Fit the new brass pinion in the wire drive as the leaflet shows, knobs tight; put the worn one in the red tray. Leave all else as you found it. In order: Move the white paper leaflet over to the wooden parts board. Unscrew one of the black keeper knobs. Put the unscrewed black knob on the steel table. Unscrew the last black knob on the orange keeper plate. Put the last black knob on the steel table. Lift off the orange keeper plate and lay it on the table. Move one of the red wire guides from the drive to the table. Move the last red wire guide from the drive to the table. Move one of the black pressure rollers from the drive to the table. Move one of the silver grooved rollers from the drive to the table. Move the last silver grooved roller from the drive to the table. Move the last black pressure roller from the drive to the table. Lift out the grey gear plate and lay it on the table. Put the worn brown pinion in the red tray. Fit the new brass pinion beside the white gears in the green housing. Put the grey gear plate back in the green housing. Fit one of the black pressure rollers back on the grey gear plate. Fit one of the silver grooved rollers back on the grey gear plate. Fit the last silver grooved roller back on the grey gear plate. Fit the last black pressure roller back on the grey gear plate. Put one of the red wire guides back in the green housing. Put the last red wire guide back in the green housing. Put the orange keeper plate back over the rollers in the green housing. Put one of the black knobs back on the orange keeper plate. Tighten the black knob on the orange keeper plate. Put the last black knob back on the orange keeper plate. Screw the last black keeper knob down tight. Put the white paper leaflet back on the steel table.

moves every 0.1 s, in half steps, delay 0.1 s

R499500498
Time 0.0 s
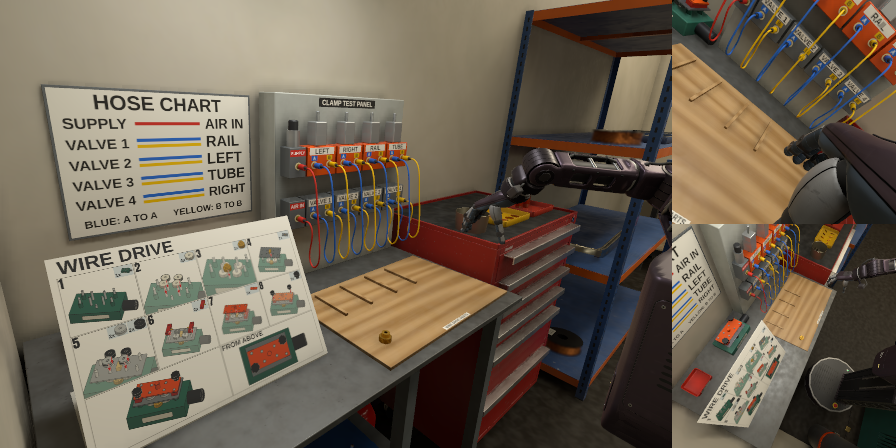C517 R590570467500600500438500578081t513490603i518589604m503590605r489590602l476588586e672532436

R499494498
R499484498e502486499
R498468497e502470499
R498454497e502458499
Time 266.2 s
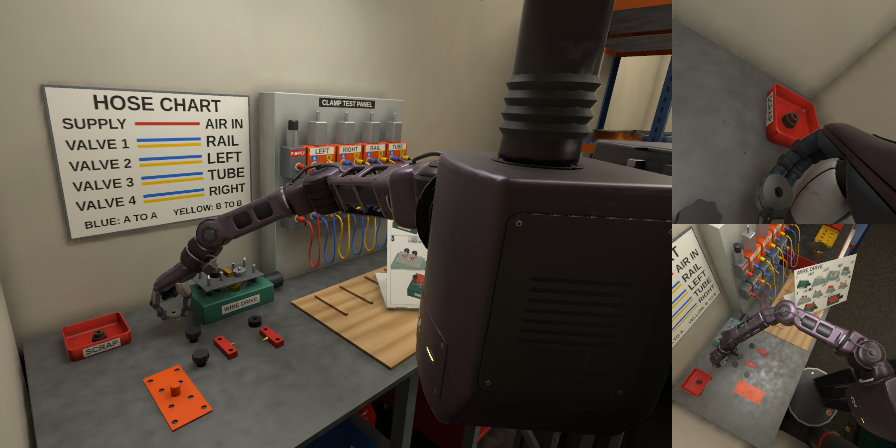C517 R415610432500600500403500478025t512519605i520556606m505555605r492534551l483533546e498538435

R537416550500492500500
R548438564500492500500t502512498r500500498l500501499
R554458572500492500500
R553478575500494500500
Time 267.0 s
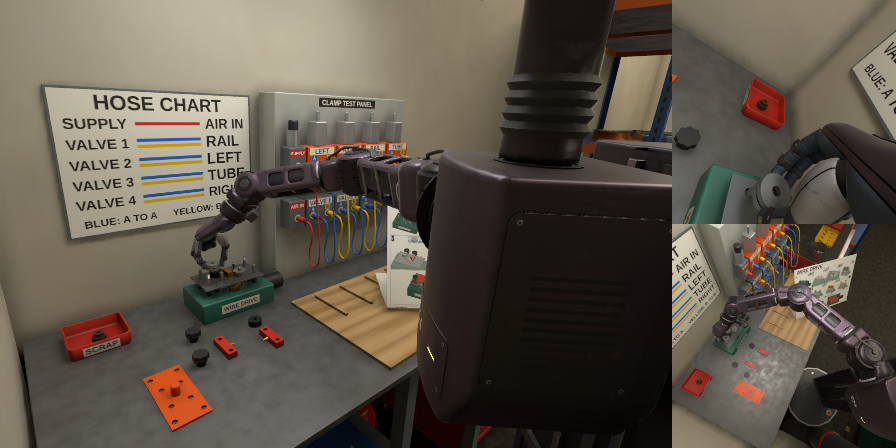C517 R431590456499600500405499469024t513519605i520556606m505555605r492534548l482534544e513531443

R511516512502500499500t501512497m500497499r500501499
hold
R502502499
hold
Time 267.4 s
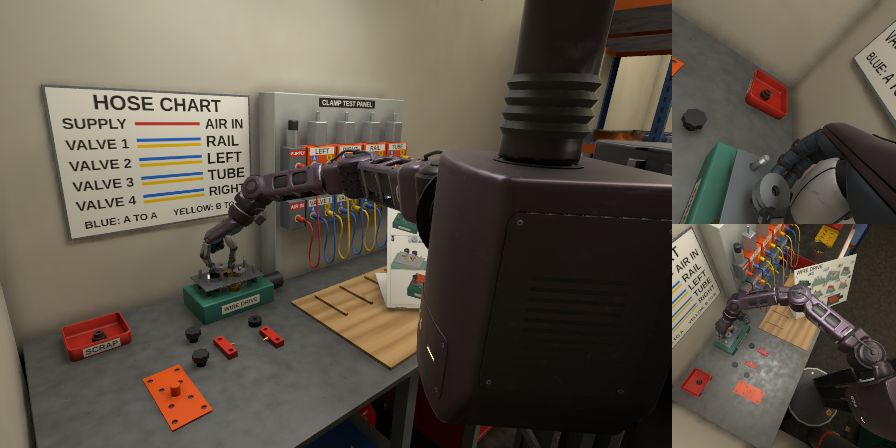C517 R433593460500600500405500468024t513519605i520556606m505555605r492535547l482535543e514533443

hold
hold
R499498498497500500500
R498498501496500501500
R498500501494500502500
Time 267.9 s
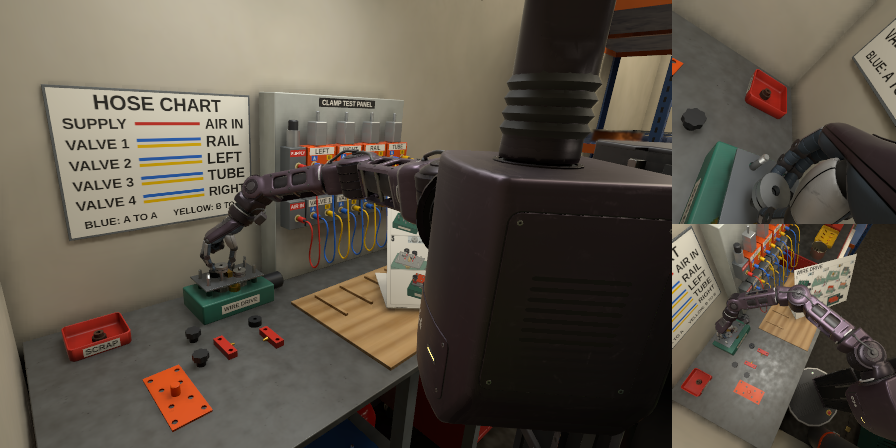C517 R433593460500600499405500468024t513519605i520556606m505555605r492536547l482535543e513533443

R500504500
R502508499
R500510497
R500510497502500499500
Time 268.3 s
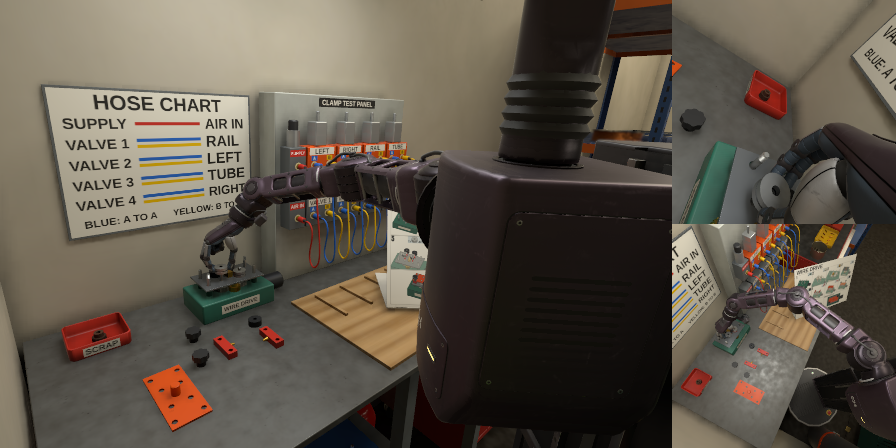C517 R433595460499600497405498468024t513519604i520556606m505555605r492536547l482535543e512534442

R500508497
R500508497
R500510497
R500510497
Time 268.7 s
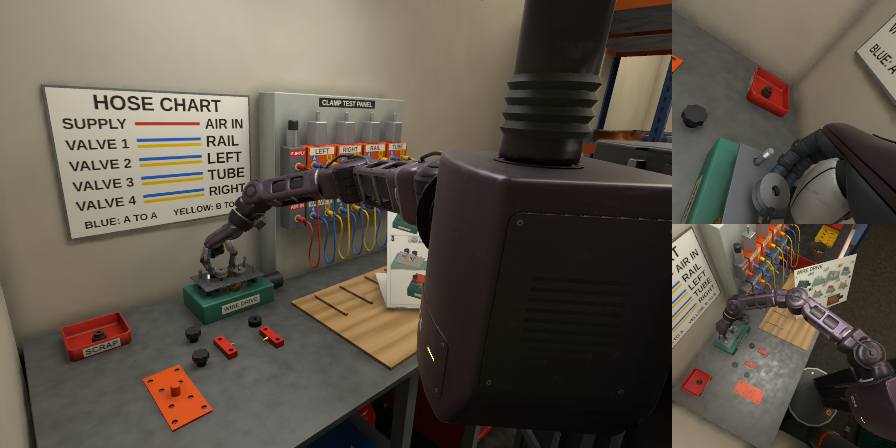C517 R433597460500600498405499468024t513519604i520556606m505555605r492536547l482535543e511535442

R500510497
R500510497
R500510497
R500508497
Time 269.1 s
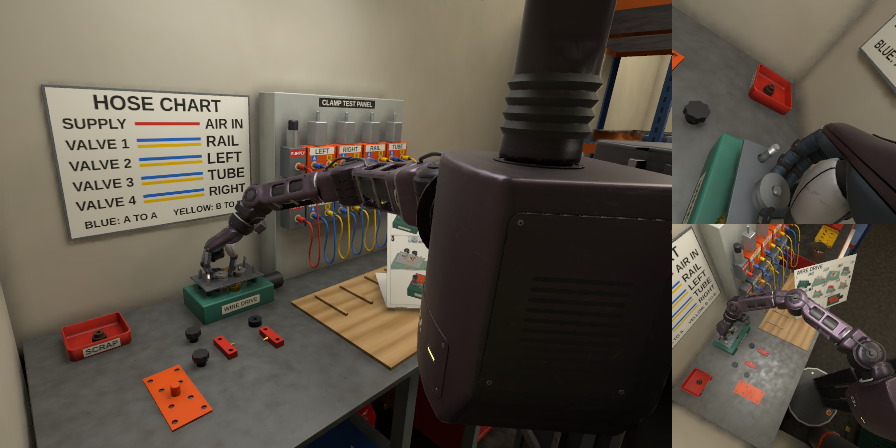C517 R433599460500600497405499468024t513519604i520556606m505555605r492536547l482535543e510536442

hold
Rm500498500r500501500
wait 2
R502500499500498500500t500506499i500496499m500499499
Rt500499500i500499500m500500499r500499500
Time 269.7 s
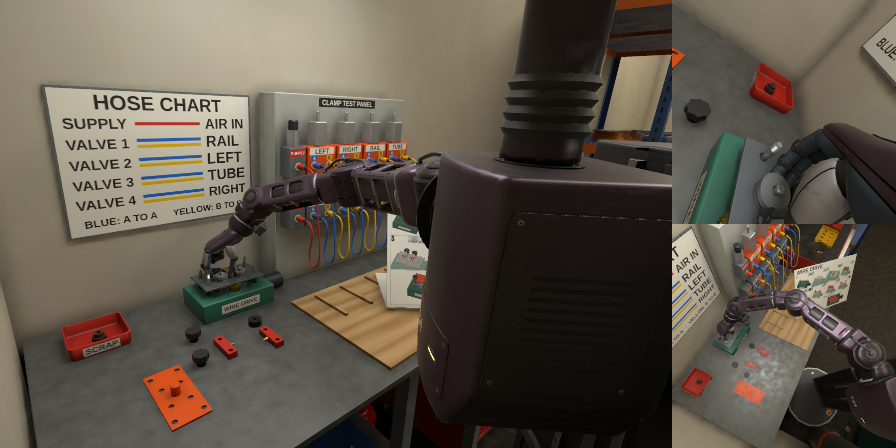C517 R433600460500600497405499468024t513519604i520556606m505555605r492536547l482535543e510537441

R500500497500498500500t500498500i500502500m500502500
R500496497t500496500i500504500m500504500
R502482496t500490500i500513500m500513501r500500501l500500501
R503464498500502500500t500489499m500512500r500500503l501498502
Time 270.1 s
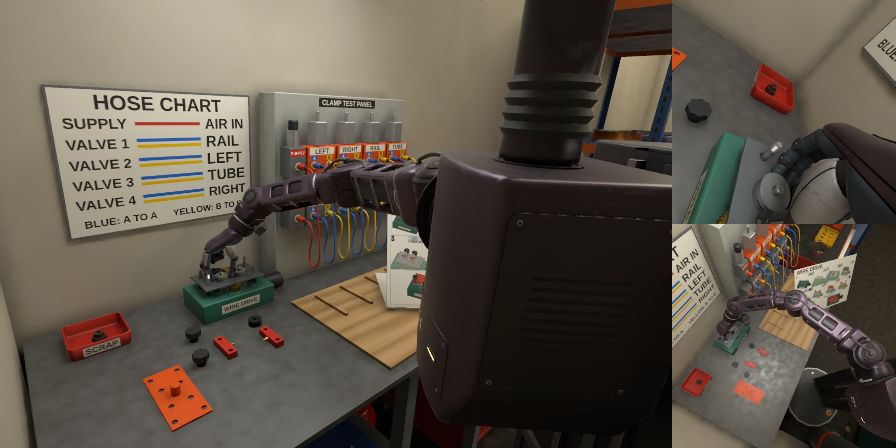C517 R433600460500600497406499467029t513516605i520558606m505557605r492535547l482535543e510537441

R511454492502512499500t500495500i500508500m500509500r500499503l500498504e529468516
R522454483502526499500r500499506l500499503
R539468471503544498500t500502500r500499504l500500502
R551482462503556498500t500502500r500500503l500500501
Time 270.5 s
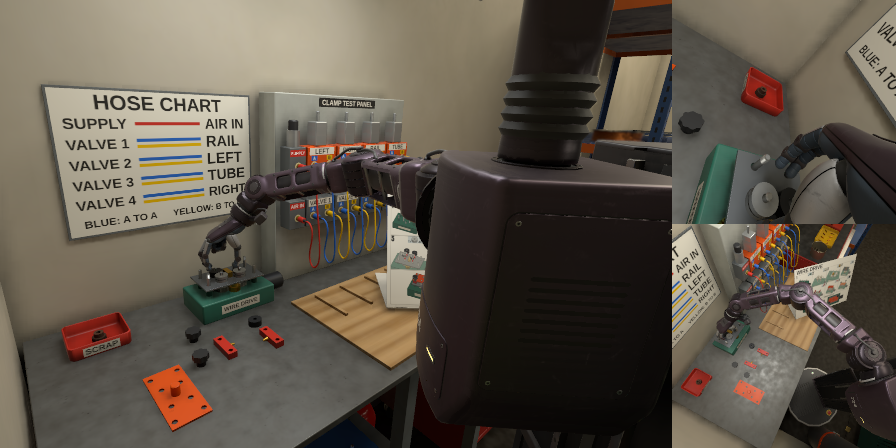C517 R436592459500600499402500479048t513508604i520569606m505568605r492534552l482533546e516532444

R555498457503560498500r500500502l500500501
R552510456503564498500l500500501
R544522462505566496500l500500501
R539532466506566498500r500500501l500500501
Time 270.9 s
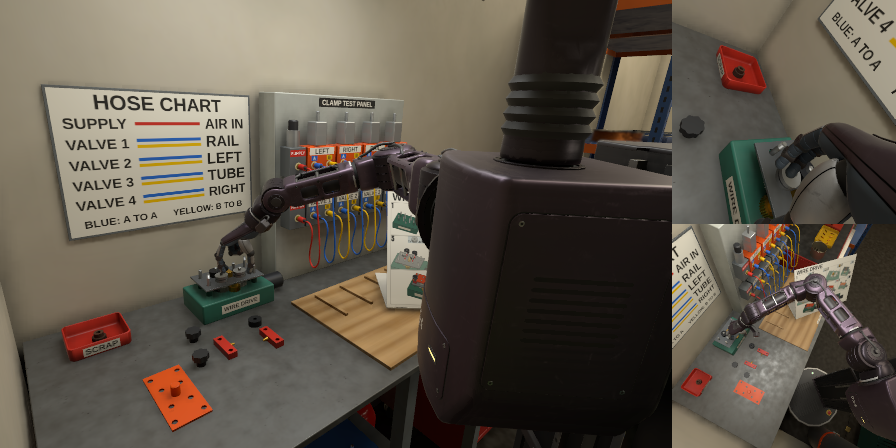C517 R446592451502600501402502520046t513510604i520569606m505569605r492534555l482533548e531529447

R534538472506566498500l500500501
R531546475504566499500l501500502
R526552478506566498500
R523558480506566498500
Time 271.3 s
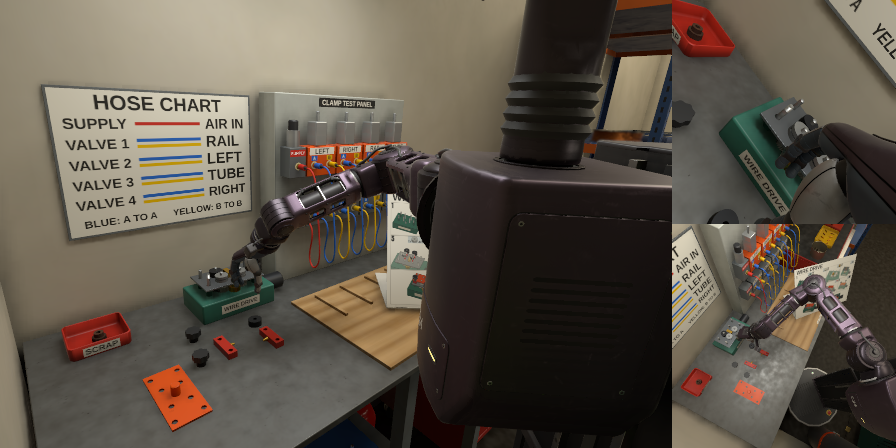C517 R453601446504600503421502561046t513510604i520569606m505569605r492534555l482533549e532530447

R517562482506560498500
R512560489503550498500e440516487
R505548494503534498500
R500530497502520499500
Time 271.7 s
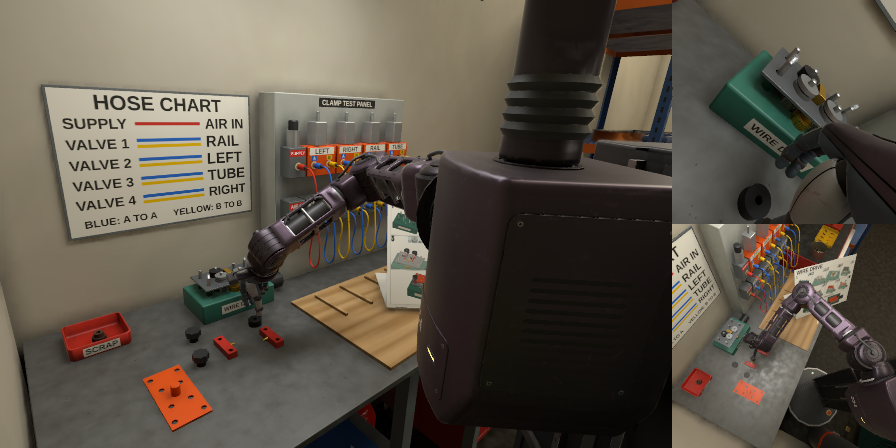C517 R456613444507600504449500586046t513510604i520569606m505569605r492534555l483533550e521534445

R502516496
hold
R502500499
hold
hold
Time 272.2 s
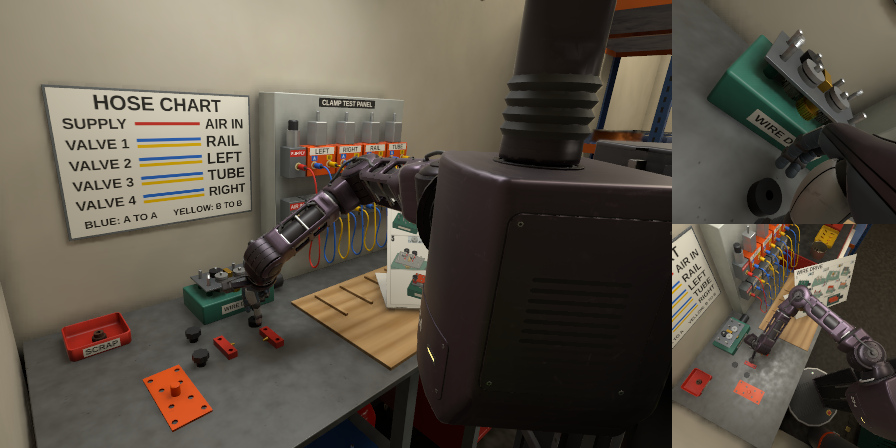C517 R457616444508600504454500589046t513510604i520569606m505569605r492534555l483533550e517535444

hold
R500506497500492500500t500505500i500495499m500495500
R500514497500482500500
R502520499t500505500i500495500m500495500
R502518499t500504500i500495500m500495500
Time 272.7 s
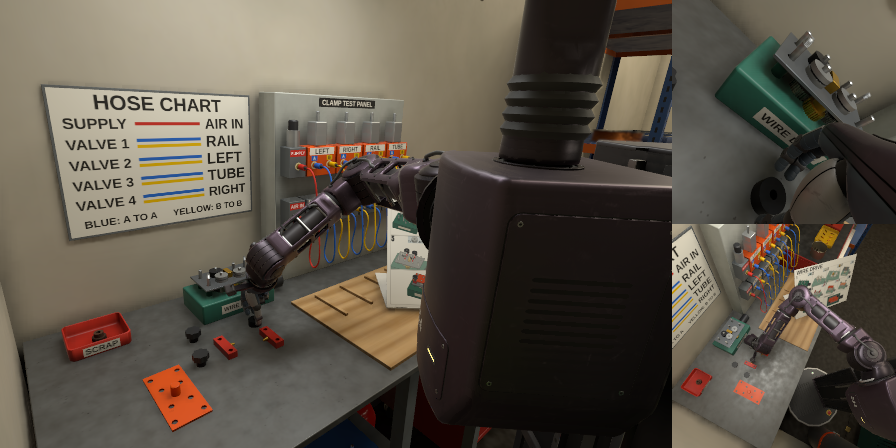C517 R456618443508600504448500585038t513514604i520565605m505564605r492534555l483533550e517535444

Rt500504500m500495500
Rt500504500i500495500m500495500
Rt500504500i500495500m500495500
Rt500504500m500495500
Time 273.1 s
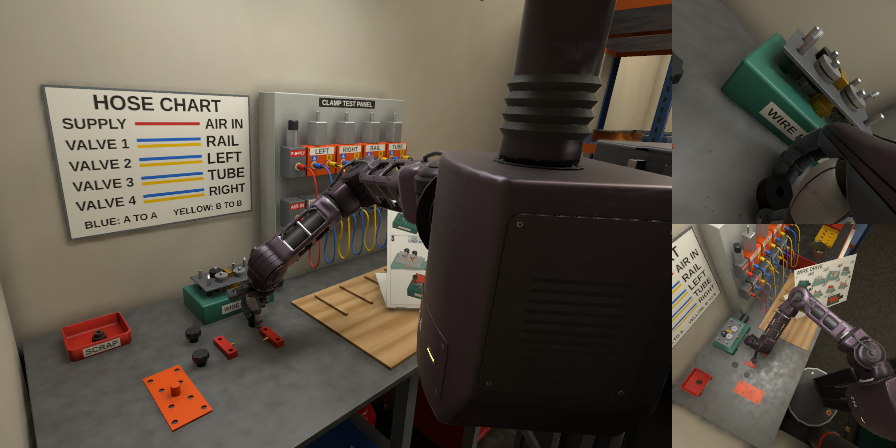C517 R457619444508600504447500585029t513518604i520560605m505559605r492534555l483533550e517536444

Rt500499500i500495500m499500500
Rt500503500i500499500m500499500
Rt500508498i499498499m500497498r500500499l500500499
Rt501511498i499497499m500496499r500500497l500500498
